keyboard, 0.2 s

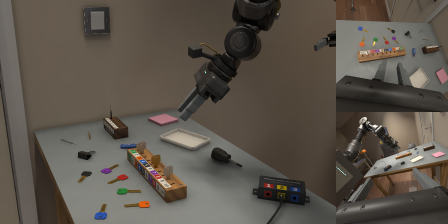R 544 184 1229, -69 19 -70, -67 20 72, 110. L 40 288 857, -62 78 5, -6 -12 99, 28. Camera 452, 0 32 95, 100 0 0

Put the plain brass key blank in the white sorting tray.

L> a10 f18 s5 k3 q7
